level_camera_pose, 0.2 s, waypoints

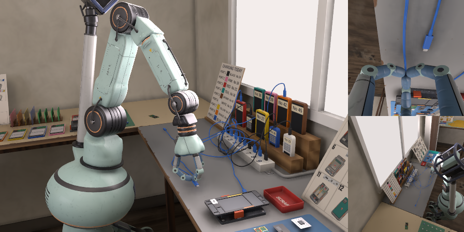R 41 488 908, 9 97 -20, 99 -11 -8, 3, tips 0 -10 131, 8 5 131, -7 5 130. Base. Camera 515, -1 29 96, 100 4 0
R510622477509597480599489492003t500500500i500500500m500500500 B500500500

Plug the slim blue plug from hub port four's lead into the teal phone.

R510618477509597480599489492000t500502499i497498498m501499500
